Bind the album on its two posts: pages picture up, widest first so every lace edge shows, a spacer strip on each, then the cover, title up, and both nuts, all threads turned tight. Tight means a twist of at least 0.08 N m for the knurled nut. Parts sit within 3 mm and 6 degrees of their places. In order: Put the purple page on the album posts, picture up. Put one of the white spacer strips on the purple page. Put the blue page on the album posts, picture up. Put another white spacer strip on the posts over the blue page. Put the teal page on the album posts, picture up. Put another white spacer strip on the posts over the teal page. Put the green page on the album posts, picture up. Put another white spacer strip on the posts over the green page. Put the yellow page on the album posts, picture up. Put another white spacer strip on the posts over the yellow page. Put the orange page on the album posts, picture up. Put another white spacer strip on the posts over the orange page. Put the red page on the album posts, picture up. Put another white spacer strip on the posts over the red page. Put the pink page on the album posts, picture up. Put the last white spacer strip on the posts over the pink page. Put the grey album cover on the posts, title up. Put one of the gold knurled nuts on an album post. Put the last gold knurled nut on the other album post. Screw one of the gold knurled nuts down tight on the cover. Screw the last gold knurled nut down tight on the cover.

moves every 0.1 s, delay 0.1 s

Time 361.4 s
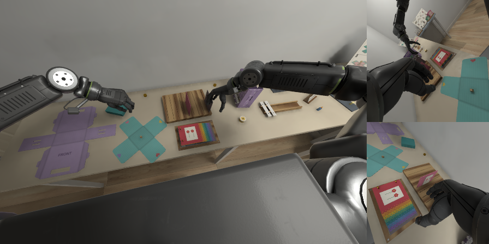C561 R537619335492594467434520572060t512503604i517576605m503576605r490576603l477576591e614552290 L442609322512599512401512497012t513473605i519448606m505448605r491466556l482467550e377562255 E488560

R503493505511478502500
R503493505512478502500
R504493505512478502500
R504493505512478501500
R504493504512478501500
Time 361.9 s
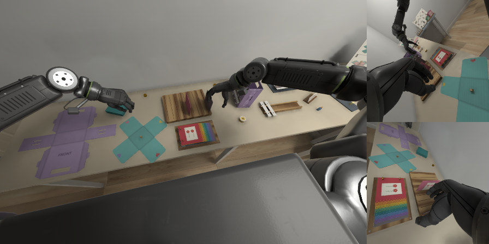C561 R538617338498598481414508550060t512503604i517576605m503576605r490576603l477576591e614553289 L442609322512599512401512497012t513473605i519448606m505448605r491466556l482467550e377562255 E488560

R504493505512478501500
R504493505512478501500
R504493505512478501500
R504493504513478501500e499499501
R504493504513478501500e499499501
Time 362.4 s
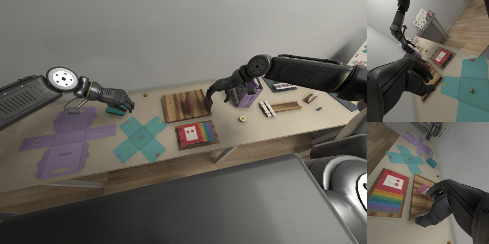C561 R540614341500600497402501522060t512503604i517576605m503576605r490576603l477576591e615554289 L442609322512599512401512497012t513473605i519448606m505448605r491466556l482467550e377562255 E488560

R504493504513478500500e498499501
R504494504512479500500e498500502
R504494504511481500500e499499501
R503495503509485500500
R502496501506489500500
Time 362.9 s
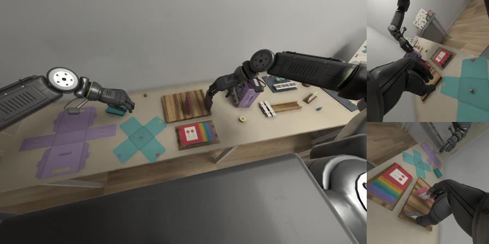C561 R542612343498599515400499491060t512503604i517576605m503576605r490576603l477576591e615554288 L442609322512599512401512497012t513473605i519448606m505448605r491466556l482467550e377562255 E488560

R501498500504494500500
hold
hold
hold
hold
Rt501498501i500502501m500496499r500499500
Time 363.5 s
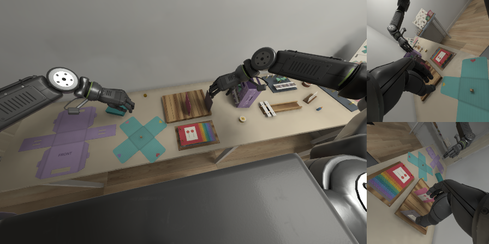C561 R542611344496598521402500481060t512503604i517576605m503576605r490576603l477576591e615554288 L442609322512599512401512497012t513473605i519448606m505448605r491466556l482467550e377562255 E488560

Rt500494501i498506501m500479492r500485497l501495501
Rt500490500i496510500m501467477r501465483l503473499
Rt500489499i496510498m502468464r502460462l506457481
Rt500492498i497507498m502481470r501474458l504464463
Rm501493483r501491473l502483460
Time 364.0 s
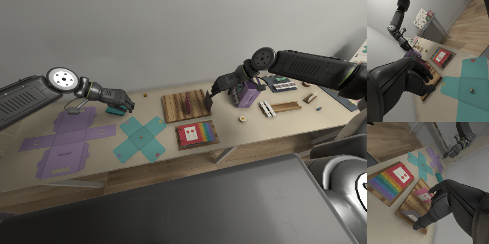C561 R542611344496598520402500481058t512493604i514587605m505540577r491537577l482540584e615554288 L442609322512599512401512497012t513473605i519448606m505448605r491466556l482467550e377562255 E488560

Rm500498494l500498478
Rm500499495r500500498l500502492
Rr500500498l500501497
Rm500500497 B500495500
Rr500500498 B500486500
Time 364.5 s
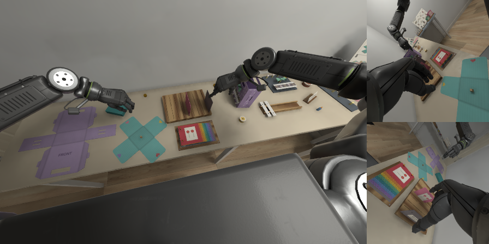C561 R542611344496598520402500481060t512490603i513589604m505536563r491534558l482533551e615554288 L442609322512599512401512497012t513473605i519448606m505448605r491466556l482467550e377562255 E488560

Rr500500498 B501476500
R505500500 B501467500
B501458500
R503500500 L503499500 B501450500
B501444500
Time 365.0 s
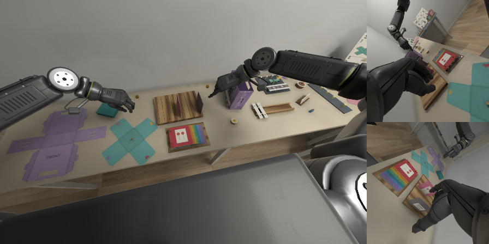C561 R543611344496598520402500482061t512490603i513589604m505536563r491534556l482533550e613554288 L443609322512598512401512497012t513473605i519448606m505448605r491466556l482467550e375562254 E488560

B501440499
B502436499
B502434500
B502434500
B501435500
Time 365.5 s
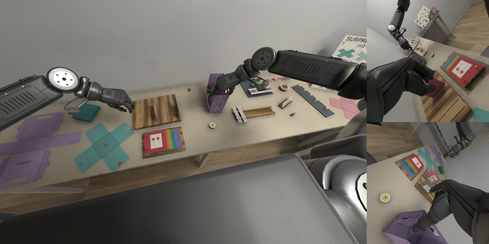C561 R542611344496598520402500481061t512490603i513589604m505536563r491534556l482533550e612553288 L442609322512599512401512497012t513473605i519448606m505448605r491466556l482467550e374562254 E488560

B502437499
B502442500
B501448500
B501454500
B501462499
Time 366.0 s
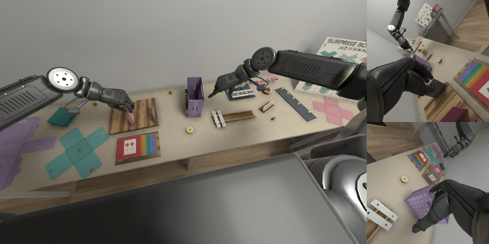C561 R542611344495598520402499481061t512490603i513589604m505536563r491534556l482533550e612553287 L442609322512599512401512497012t513473605i519448606m505448605r491466556l482467550e374562254 E488560

B501471500
B500480500
B500490500
hold
hold
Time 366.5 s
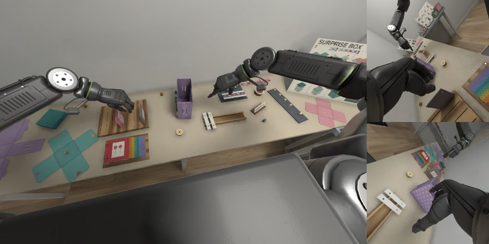C561 R541611344495598520402499481061t512490603i513589604m505536563r491534556l482533550e614553288 L441609322512599512401512497012t513473605i519448606m505448605r491466556l482467550e376562254 E488560

hold
hold
hold
R501510500498500500500t500508501i500496501
R500522502496500499500t501511497i500491500
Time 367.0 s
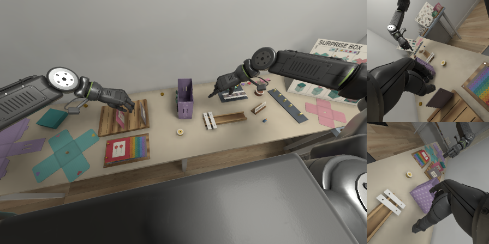C561 R542611344496598520402500481060t512490603i513589604m505536563r491534556l482533550e615554288 L442609322512599512401512497012t513473605i519448606m505448605r491466556l482467550e377562255 E488560

R499537504494500499500t500515492i500489497
R499549506492500498500t500513487i500487489
R499558507490500498500t500511489i500488487
R500562508489500497500t501511493i501490490e473522529
R500560507490500498500t501511498i501490496e473523526
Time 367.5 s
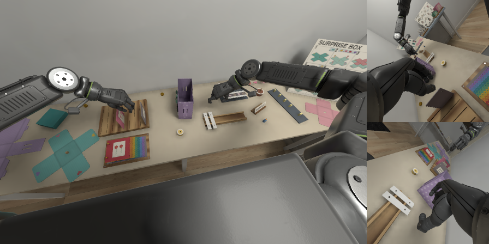C561 R542629347498600509402499481030t513510592i513569593m505536563r491534556l482533550e610558295 L442609322512599512401512497012t513473605i519448606m505448605r491466556l482467550e377562255 E488560

R500555506492500498500i501490499
R499544504495500499500t500502500i500495500
R500533501i501495500
R500519499t500499500
Rt500501500i500498500
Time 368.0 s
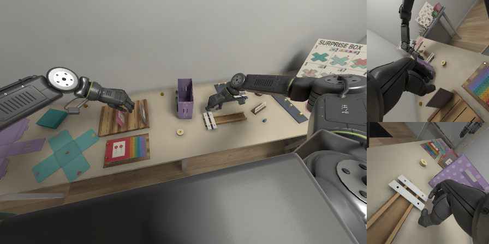C561 R542649348499600500402499481017t514518591i514559591m505536563r491534556l482533550e601567303 L442609322512599512401512497012t513473605i519448606m505448605r491466556l482467550e377562254 E488560

R500502499t501504500
Rt500502499i500497499
Rt500502500i500499500
Rt500501499i500498499
Rt500501500i500501500
hold
Ri500501501
hold
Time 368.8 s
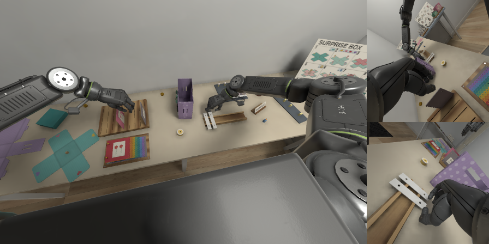C561 R542650348499600500402499481013t514521590i514557592m505536563r491534556l482533550e600569303 L442609322512599512401512497012t513473605i519448606m505448605r491466556l482467550e377562255 E488560

hold
R500504491
R499510484500500499500
R499514483
R500515487
R500513492
R500512496
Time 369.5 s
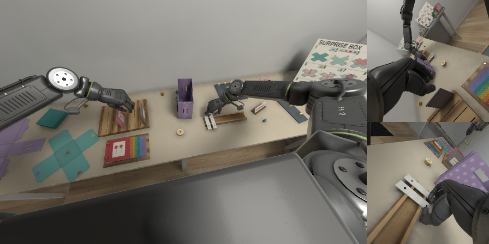C561 R542654344500600500402500481013t514521590i514557592m505536563r491534556l482533550e601570302 L442609322512599512401512497012t513473605i519448606m505448605r491466556l482467550e377562255 E488560

R499508498
hold
hold
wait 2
R501501499t500505500i500496500
hold
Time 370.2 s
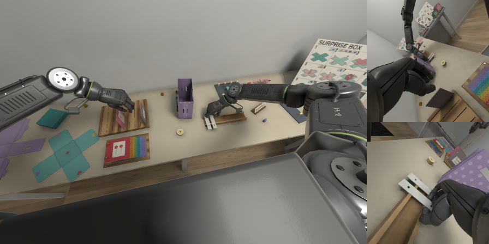C561 R542657343500600500402500481012t514521590i515556591m505536563r491534556l482533550e601572302 L442609322512599512401512497012t513473605i519448606m505448605r491466556l482467550e377562255 E488560

hold
R501501499i501496501
Rt500500499i500498499
Rt501504498i501495498m500500498r500500498l501500498
Rt501503498i500497498m500500497
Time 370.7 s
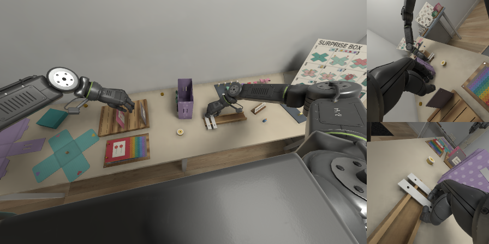C561 R542657344500600500402500481008t514524591i515553591m505536562r491534556l482533550e601572302 L442609322512599512401512497012t513473605i519448606m505448605r491466556l482467550e377562255 E488560

Rt501505499i501496499r500500497
R501501499i501495499m500500497l500500498
Rt501506498i501494498m500500497r500500498
R501498499
R501493499t501508497i501492497m500500497r500500498l501501498e501494501
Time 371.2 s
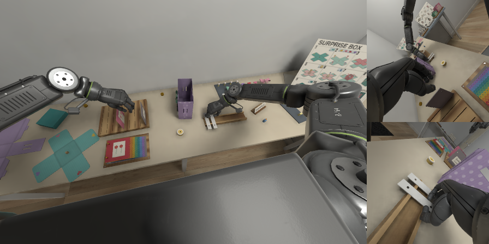C561 R542657344500600500402500481008t514525590i515553591m505536558r492533553l482533547e601572302 L442609322512599512401512497012t513473605i519448606m505448605r491466556l482467550e377562255 E488560

R500484499e504489499
R498475498501500500500e505485500
R493464495502500500500t501509496i501492496m500500498r500500498l500500498
R487454493503499501500
R482445491503499501500
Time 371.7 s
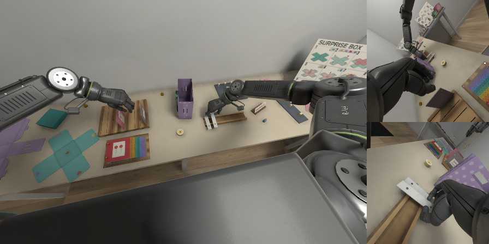C561 R541651343500600501402500481008t514524591i515553591m505536555r492533550l482534545e603567301 L442609322512599512401512497012t513473605i519448606m505448605r491466556l482467550e377562255 E488560

R477441489503499501500m500501499r500501498l500501499
R473440487504500501500e506473497
R468441486504500501500
R462445483504500501500
R456451481503499501500
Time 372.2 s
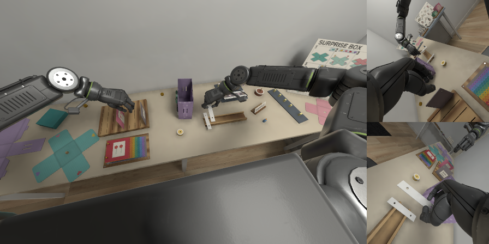C561 R531627339499600506402501481008t514524591i515553591m505537553r492534548l482535543e607557299 L442609322512599512401512497012t513473605i519448606m505448605r491466556l482467550e377562255 E488560

R450462478503499501500
R445475476504499501500
R444490475504500502500e470487525
R446503476504500502500
R455512479
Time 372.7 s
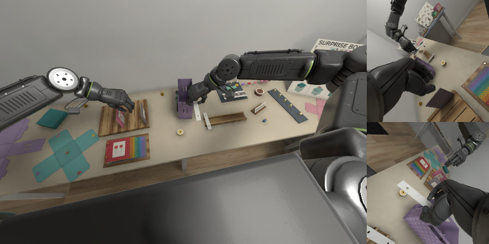C561 R511613331499599512402501480008t514524591i515553591m505537553r492534548l482535543e600550305 L442609322512599512401512497012t513473605i519448606m505448605r491466556l482467550e377562255 E488560

R466515484502500501500
R478513489
R489508494501500501500
hold
hold
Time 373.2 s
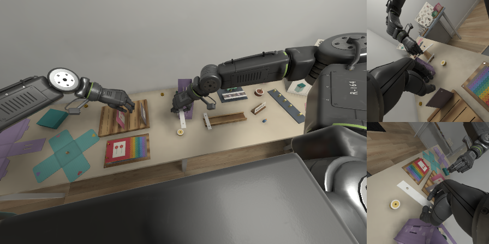C561 R497618326498599515402500480008t514524591i515553591m505537553r492534548l482535543e590550312 L442610322512599512401512497012t513473605i519448606m505448605r491466556l482467550e377562255 E488560

hold
B500501500
B500505500
B499513500
R499499498 B499522500
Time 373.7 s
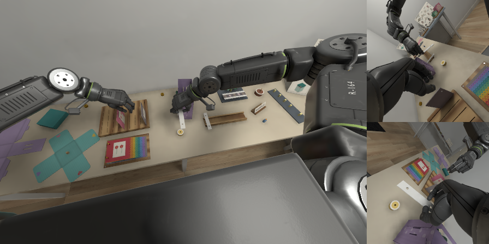C561 R497618325497599515402500480008t514524591i515553591m505537553r492534548l482535543e589550312 L442610322512599512401512497012t513473605i519448606m505448605r491466556l482467550e377562255 E488560

B498531500
B498540500
B497547500
B497553500
B496558500
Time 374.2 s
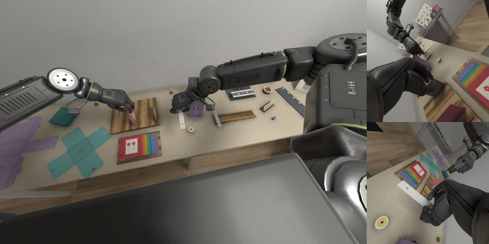C561 R497618325497599515402500480008t514524591i515553591m505537553r492534548l482535543e589550312 L442610322512599512401512497012t513473605i519448606m505448605r491466556l482467550e377562254 E488560

B496563499
B496565499
B497566500
B497567500
B496566500
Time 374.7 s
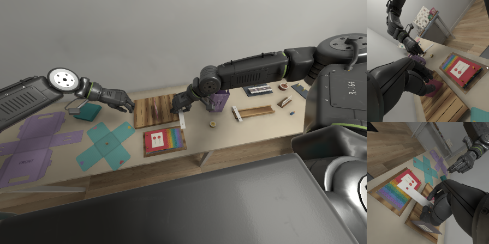C561 R497618325497599515402500480008t514524591i515553591m505537553r492534548l482535543e590550313 L442610322512599513401512497012t513473605i519448606m505448605r491466556l482467550e377562255 E488560

B496563499
B496558500
B497553500
B497547500
B498540500
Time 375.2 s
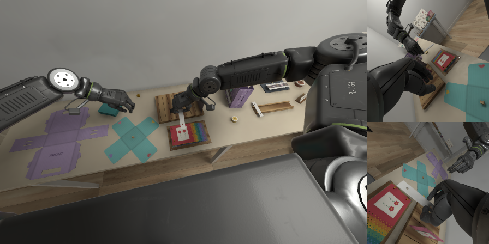C561 R497618325497599515402500480008t514524591i515553591m505537553r492534548l482535543e590550313 L443610322512598513401513497012t513473605i519448606m505448605r491466556l482467550e378562255 E488560

B498531500
B499523500
B499514500
hold
hold
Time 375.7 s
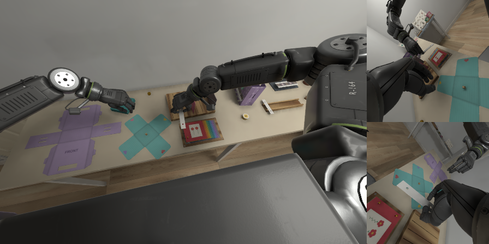C561 R498618326497599515402500480008t514524591i515553591m505537553r492534548l482535543e591550313 L443610322512598513401513497012t513473605i519448606m505448605r491466556l482467550e378562255 E488560

hold
hold
hold
R499510500498500499500
R500523502495500499500
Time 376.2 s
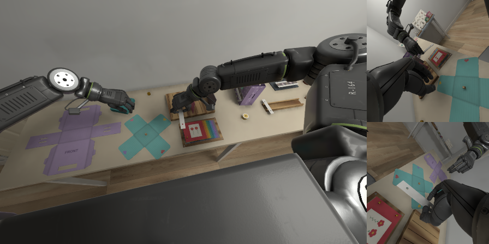C561 R497618325497599515402500480008t514524591i515553591m505537553r492534548l482535543e589550312 L442610322512599512401512497012t513473605i519448606m505448605r491466556l482467550e377562255 E488560

R500540504491500498500
R500551506489500498500
R500557506488500498500
R500555506489499498500e481538505
R500546503492499498500e482530504
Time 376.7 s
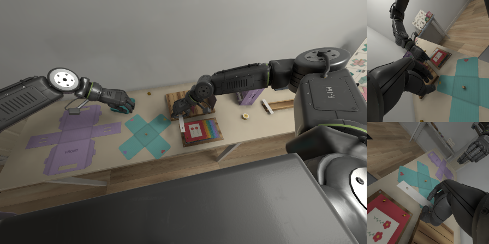C561 R497634327500600503402500480008t514524591i515553591m505537553r492534548l482535543e585560315 L442610322512599512401512497012t513473605i519448606m505448605r491466556l482467550e377562255 E488560

R500534502495500499500
R501520500
hold
R501503499
hold
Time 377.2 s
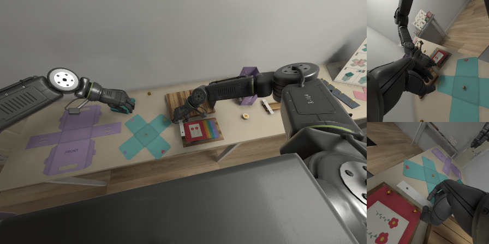C561 R497648328501600495402500480008t514524591i515553591m505537553r492534548l482535543e580569315 L442610322512599512401512497012t513473605i519448606m505448605r491466556l482467550e377562255 E488560

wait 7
R501499499
hold
hold
R504500496500499500500
R508501493499498500500
R511502491499497499500
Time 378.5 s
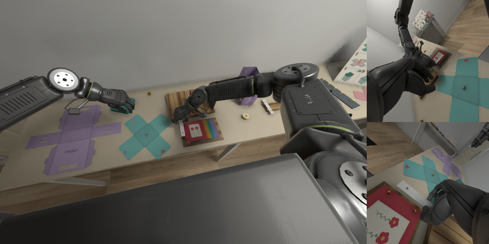C561 R497648328501600495402500480008t514524591i515553591m505537553r492534548l482535543e581569315 L442610322512599512401512497012t513473605i519448606m505448605r491466556l482467550e377562255 E488560

R511502490498497499500
R511502490
R511503490498498500500
R509504492499498500500
R506504494
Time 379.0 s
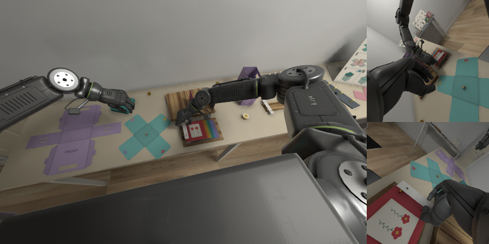C561 R502649324502600493403500476008t514524591i515553591m505537553r492534548l482535543e584570314 L442610322512599512401512497012t513473605i519448606m505448605r491466556l482467550e377562255 E488560

R503504497
R501503498
hold
R500501498
hold
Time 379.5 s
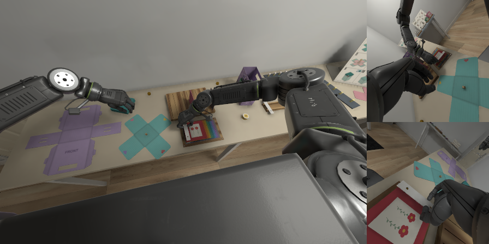C561 R503651323502600492403500475008t514524591i515553591m505537553r492534548l482535543e585571313 L442610322512599512401512497012t513473605i519448606m505448605r491466556l482467550e377562255 E488560

R499501499
hold
R500501500
hold
R502501499
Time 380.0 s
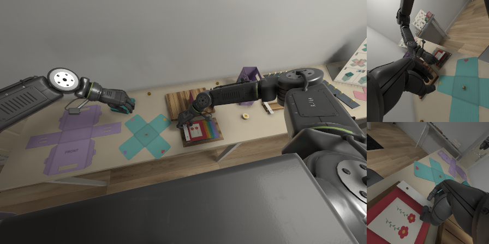C561 R502651323502600492403500475008t514524591i515553591m505537553r492534548l482535543e584571313 L442610322512599512401512497012t513473605i519448606m505448605r491466556l482467550e377562255 E488560

R501501499
R501501499
R500501499
R500501499
hold
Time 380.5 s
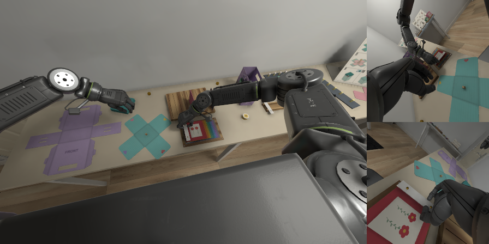C561 R503652323502600493403500475008t514524591i515553591m505537553r492534548l482535543e584571313 L442610322512599512401512497012t513473605i519448606m505448605r491466556l482467550e377562255 E488560

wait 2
R501500499
R501502499501500500500
R501504499
R500506499502500500500
hold
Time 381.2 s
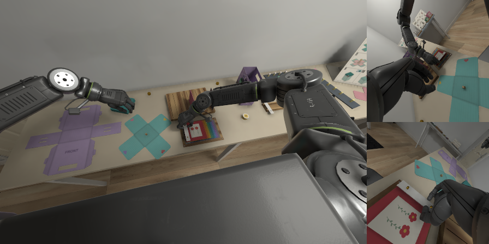C561 R503653323502600493403500475008t514524591i515553591m505537553r492534548l482535543e584572313 L442610322512599512401512497012t513473605i519448606m505448605r491466556l482467550e377562255 E488560

R500502499
hold
hold
Rt500507497i501493497r500501500
Rt500502499i500498499
Rt500499500i500501500r500499500
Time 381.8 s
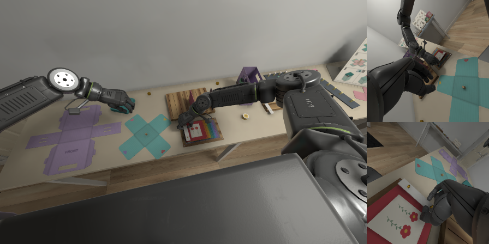C561 R503654323502600494403501475008t514524591i515553591m505537553r492535548l482535543e584572313 L442610322512599512401512497012t513473605i519448606m505448605r491466556l482467550e377562255 E488560

Rt500498500r500499500
Rt500497500i500503500
Rt499495500i499506500m500499503r500500502l500500501
Rt500496500i499506500m500500505r500500503l500500503
Rm500500505r500499503l500499503
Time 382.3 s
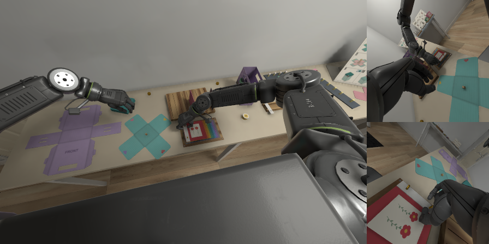C561 R503654323502600494403501475014t514520591i514557591m505537555r492534549l482535544e584572313 L442610322512599512401512497012t513473605i519448606m505448605r491466556l482467550e377562255 E488560

Rm500500505r500501504l501497503
Rm500500504r500500503l501498503
Rm500500503r500501503l500499503
R501497499m500500502r500500502
R501493499r500500502l500500501
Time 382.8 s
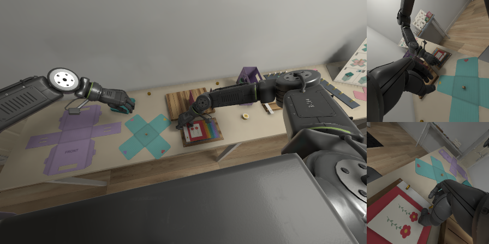C561 R503654323502600494403501475017t514519591i514560591m505537561r492534554l482532549e584572313 L442610322512599512401512497012t513473605i519448606m505448605r491466556l482467550e377562255 E488560

R501486499l500500501
R499482500e502488502
R494480505500502500500
R488480511501503501500
R486485514501504501500
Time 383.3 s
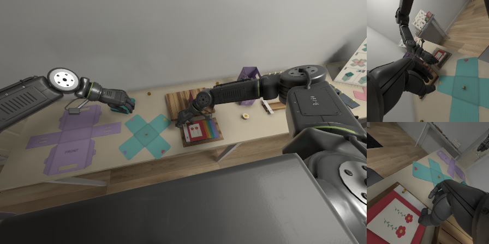C561 R502648324502600494403501476017t514519591i514560591m505537562r492534555l482532550e585569314 L442610322512599512401512497012t513473605i519448606m505448605r491466556l482467550e377562255 E488560

R486490514
R491495509500502500500
hold
R499499500500501500500
R500499499
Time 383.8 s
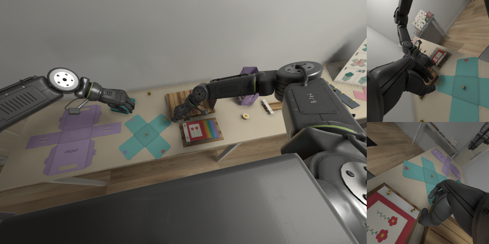C561 R498645329502600495402500479017t514519591i514560591m505537562r492534555l482532550e581568315 L442610322512599512401512497012t513473605i519448606m505448605r491466556l482467550e377562255 E488560

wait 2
Rt500500501i500501502m500500501
Rt500496507i500507509m500500510r500499504l501500501
Rt500485513i501518513m499510528r499502522l501498512
Rt499476512i502522511m498535540r498524543l499509532
Rt500476506i503519505m499546533r497548542l494536539
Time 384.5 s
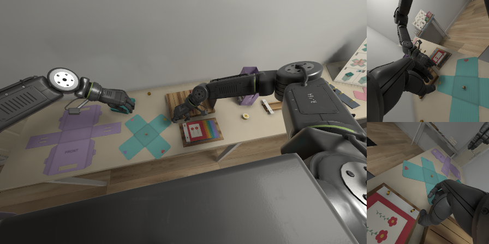C561 R497645329501600495402500480026t514514597i514568600m505537573r492532562l483531553e581568315 L442610322512599512401512497012t513473605i519448606m505448605r491466556l482467550e377562255 E488560

Rt499485501i503509501m499539516r498550525l493553525
Rt499493499i502505499m500522502r500537505
Rt499497499i501503499m500512499r500515499l499523495
Rr500508499l500510495
R501495499500501501500t500506501i500494501m500493500r500494499l501492503 L506500502
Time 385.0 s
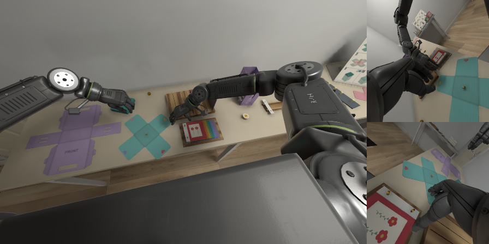C561 R497645329501600495402500480081t513490604i517588605m503586605r489587603l476582589e581568315 L442610322512599512401512497012t513473605i519448606m505448605r491466556l482467550e377562255 E488560

R502488499499502501500t500512501i500488501m500488500r500489499l500495503 L515501507499499500500
R506483499497506503500t500516501i500488501m500488500 L527503514499498500500
R511481500495511506500t500513500m500489500r500490500l500495502 L540504520498497499500
R515481500493515508500t500512500i501493499m500488500r500487500l501490501 L549505526498496499500
R518481500491518510500t500513500i500491499m500488500r500487500l501490501e531497483 L556504529498496499500e531503546
